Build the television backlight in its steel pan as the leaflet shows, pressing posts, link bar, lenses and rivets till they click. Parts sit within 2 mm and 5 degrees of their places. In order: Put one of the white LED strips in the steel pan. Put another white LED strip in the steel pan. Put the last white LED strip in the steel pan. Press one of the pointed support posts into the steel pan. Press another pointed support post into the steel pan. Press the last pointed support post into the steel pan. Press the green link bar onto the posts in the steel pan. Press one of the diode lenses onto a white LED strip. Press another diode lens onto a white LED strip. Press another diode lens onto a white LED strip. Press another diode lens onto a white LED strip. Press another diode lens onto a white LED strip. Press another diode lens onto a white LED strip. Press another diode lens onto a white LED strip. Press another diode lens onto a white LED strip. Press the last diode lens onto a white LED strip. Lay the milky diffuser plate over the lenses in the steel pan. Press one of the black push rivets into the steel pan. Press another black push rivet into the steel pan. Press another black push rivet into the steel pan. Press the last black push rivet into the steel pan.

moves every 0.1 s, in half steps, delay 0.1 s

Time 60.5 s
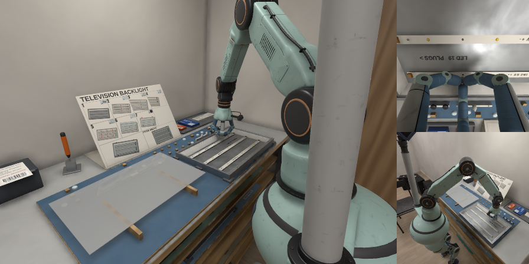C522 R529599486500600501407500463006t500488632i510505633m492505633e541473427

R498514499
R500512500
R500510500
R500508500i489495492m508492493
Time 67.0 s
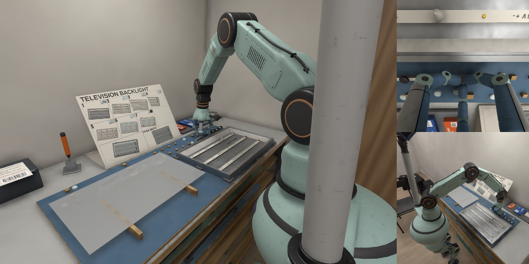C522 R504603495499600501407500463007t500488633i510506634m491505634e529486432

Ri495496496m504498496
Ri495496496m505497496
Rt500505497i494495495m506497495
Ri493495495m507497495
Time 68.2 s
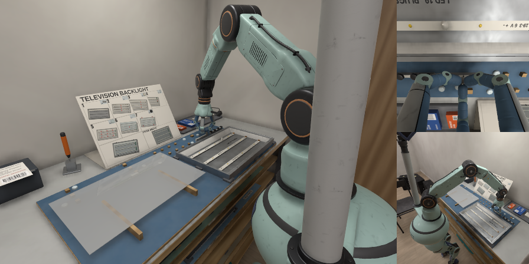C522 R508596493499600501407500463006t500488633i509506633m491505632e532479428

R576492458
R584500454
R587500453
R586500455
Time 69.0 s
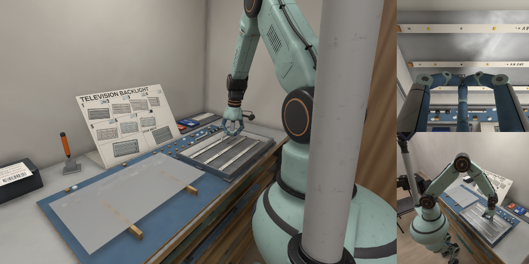C522 R540596476499600502407500463006t500488633i509506633m491505632e546465422

R512522494
R501516498i493495495
hold
hold
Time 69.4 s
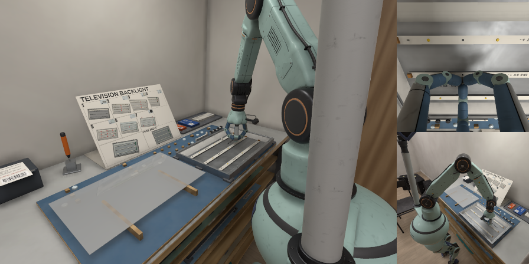C522 R543599474500600501407500463006t500488633i510504633m491505632e547466423

hold
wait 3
R500506500
R500514500i492497494m507496494
R497516500
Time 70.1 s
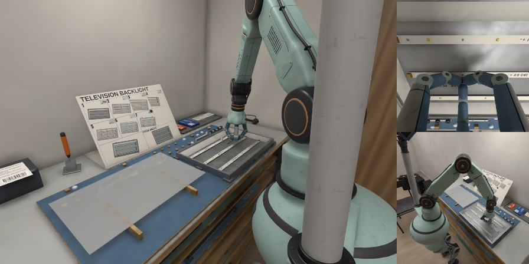C522 R543600474500600501407500463006t500488633i510504633m491505632e547467423

R497512500
R500508500
R501506498
R500506500
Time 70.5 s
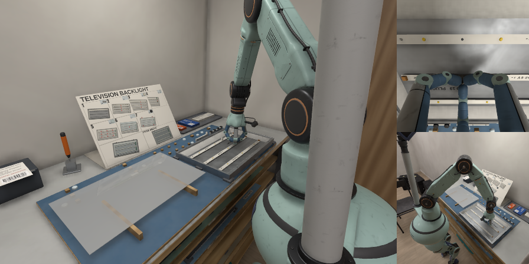C522 R543602474500600501407500463006t500489632i510504632m491506632e547468425

hold
hold
Rt500507496i491496494m508495494
Rt500506496i492497495m507495495
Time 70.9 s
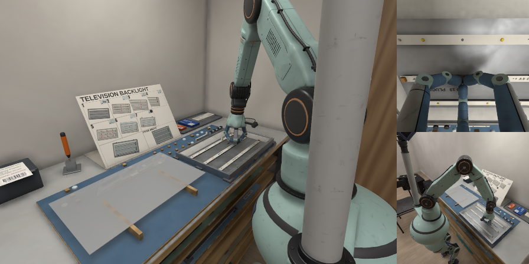C522 R543603474500600501407500463006t500488633i510505632m491505632e547469425

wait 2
R500502500
R500506500
R500510500
R500514500t500507496i492495495m508495494
R500520500t500507495i491494493m509495493
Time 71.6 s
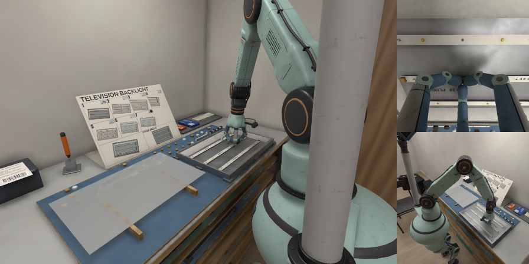C522 R543603474500600501407500463006t500488632i509506632m491505632e547469425

R498526499t500508495i489493492m511494492
R498528499m511494493
R498532499
hold
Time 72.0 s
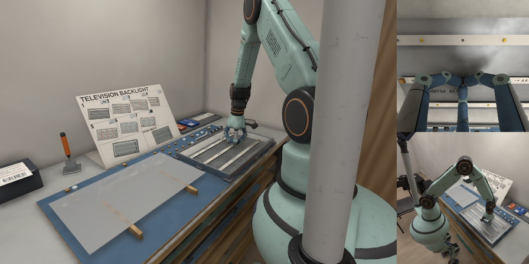C522 R543604474500600502407500463007t500488631i510506631m490505631e547470426

R498528499
R498518499
R498506499
R498498499
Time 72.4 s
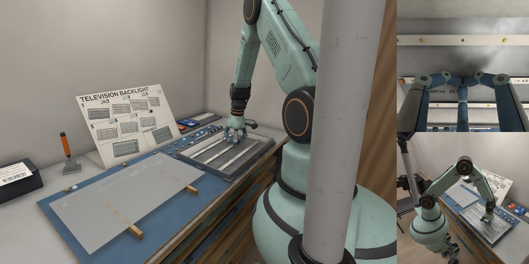C522 R543604474500600502407500463007t500488630i510506630m490505631e547470426

R498494499
R500494500
Ri490495492m510495492
Rt500509494i489494491m511494491
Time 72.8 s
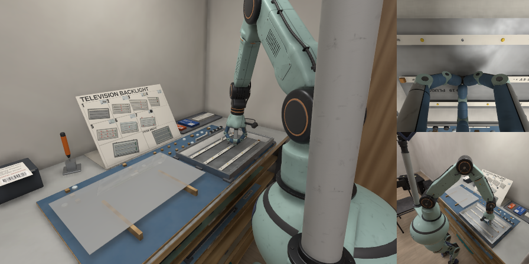C522 R543604474500600501407500463006t500488633i509505633m491505633e547469425

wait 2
R498498499t500504497i494497496m506497496
R498500499t500500499i499500500m501500500
Rt500498500i502501500m498501500
R500498500t500496500i504502500m496502500
R500488500t500492500i508505500m492505500
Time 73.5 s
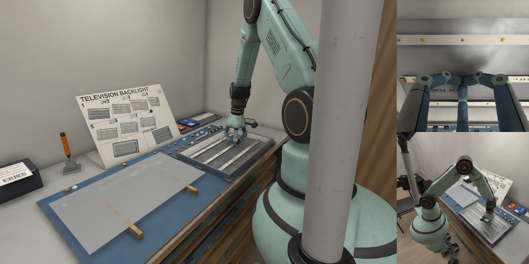C522 R543603474500600501407500463007t500487633i510505633m491505633e547469425

R499476502t500494500i506504500
R487464510m496503500
R473460525
R454476543
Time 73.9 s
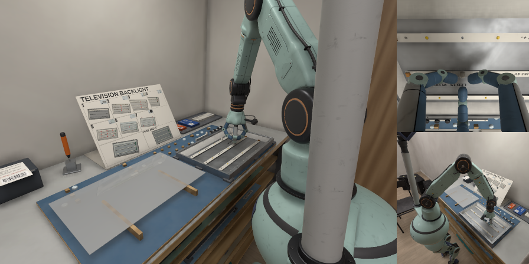C522 R541598475500600501407500463022t500481633i516509633m484509633e547466423

R436492557
R429500562
R428500563
R431500563
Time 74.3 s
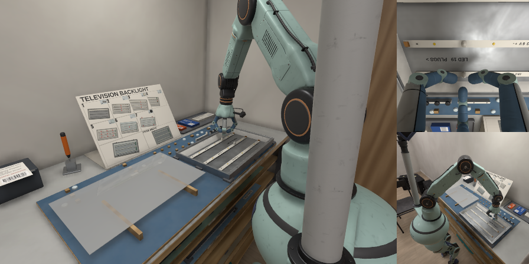C522 R529595486500600501407500463023t500480633i517510633m483510633e542471426

R433502560
R440502552
R453504542
R472512526
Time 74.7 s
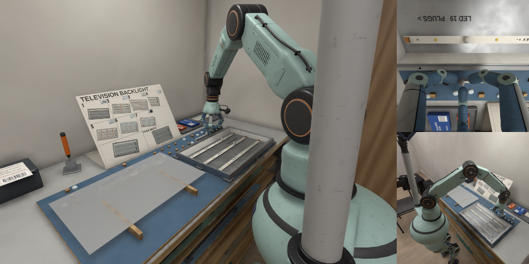C522 R513595500500600501407500463023t500480633i517510633m483510633e534484432

R489518511
R498512503
hold
hold
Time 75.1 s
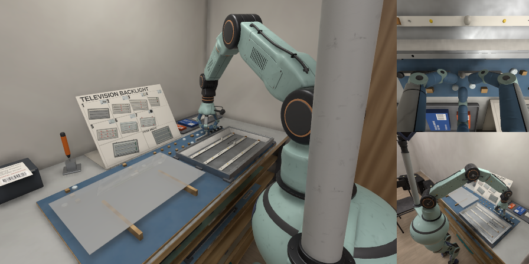C522 R510598503500600501407500463023t500480633i517510633m483510633e533487434

hold
hold
R499510502
R499522502
R499526502
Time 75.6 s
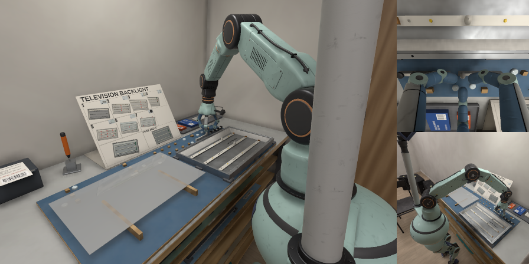C522 R510598503500600501407500463023t500480633i517510633m483510633e533487434

R500520500
R500512500
R500504500
hold
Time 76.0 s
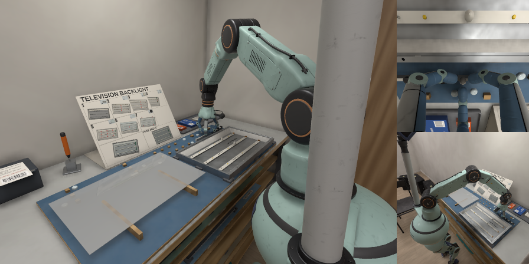C522 R510603503500600501407500463023t500480633i517510633m483510633e533490435

hold
Rt500506500i496497500m504497500
hold
Ri495497500m505497500
Rt500504500i495497500m505498500
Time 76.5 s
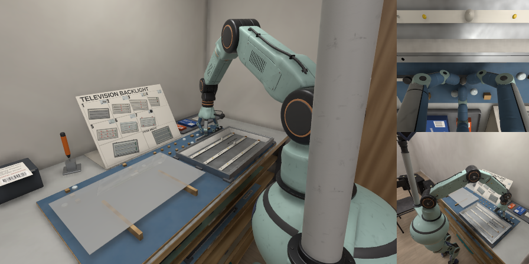C522 R510603503500600501407500463015t500485633i514508633m486507633e533490435

Rt500504500i495498500m505498500
Rt500504500i495497500m505497500
Rt500500499i499499499m501499499
R500502500t500503497i495497496m505497496
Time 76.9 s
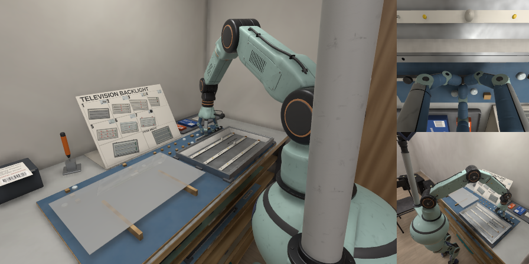C522 R510603503499600501407500463007t500488633i510505634m490506634e533490435

Ri495497495m505497495
Rt500504498i494497496
Rm506497496
Rt500505498i493496496
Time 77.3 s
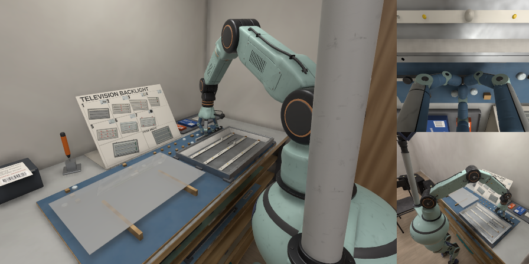C522 R510603503500600501407500463006t500488632i510505633m491505633e533490435

Rt500505497i492496495m507496495
hold
R500498500t500506496i491495493m508495494
R500490500i490494493m509494493
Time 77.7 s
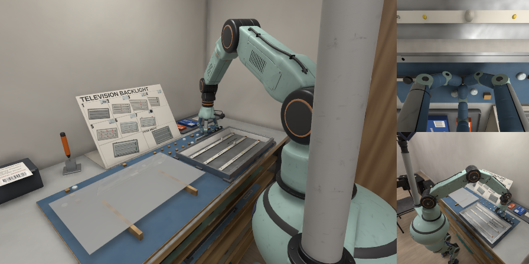C522 R510603503500600501407500463006t500489632i510505633m491506633e533490435

R500480500
R501470498t500508495i489494491m510494492
R514468488i488493491m511493492
R535472471
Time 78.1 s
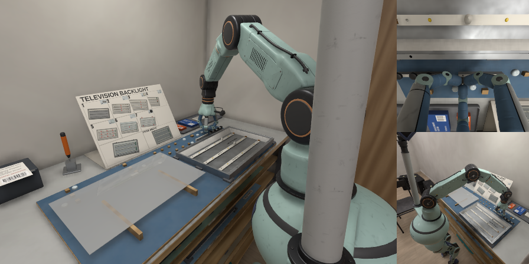C522 R511598502500600501407500463006t500489633i510505633m491506633e533487434

R554482453
R569490440
R577498433
R580500433
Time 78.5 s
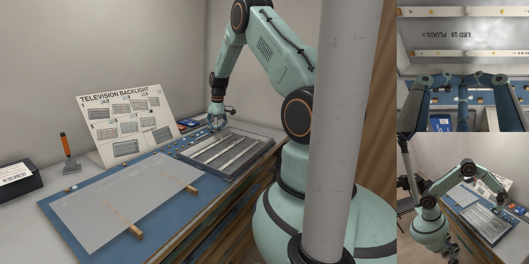C522 R526595490499600502407500463006t500488633i510505633m491505633e540473427

R577500433
R577500433
R577500433498498499500
R580500433
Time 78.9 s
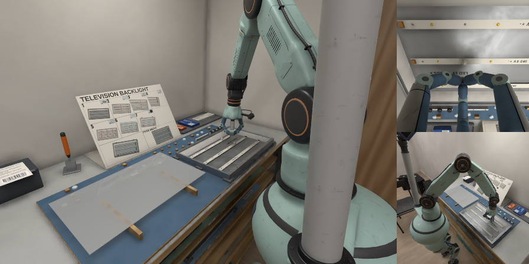C522 R541595477499600502407500463006t500488633i510505633m491505633e546466422

R573502438
R560508448
R541516463
R519522482
